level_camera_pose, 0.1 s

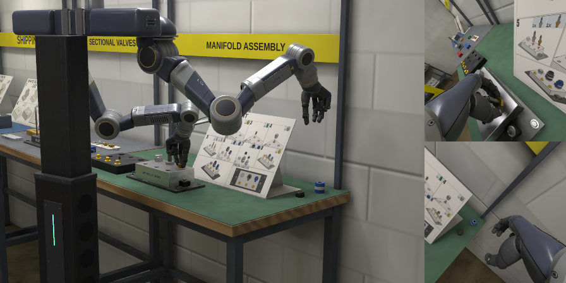R 323 280 1914, 0 100 0, 62 0 78, 49, tips 15 15 124, 24 79 125, 6 79 125, -10 40 66, -21 39 60. L -114 485 2192, 0 100 0, 44 0 -90, 22, tips 15 -28 124, 23 -65 125, 6 -65 125, -10 -40 65, -22 -39 59. Base. Camera 571, 0 18 98, 100 0 0
R581570729500600500562500578049t500500500i500500500m500500500r500500500l500500500 L472621798500600500544500410022t500500500i500500500m500500500r500500500l500500500 B500500500

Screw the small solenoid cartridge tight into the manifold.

Rl500500499 L472621798500600500533500406005t501486495i499506499m500506498r500500497l501499497
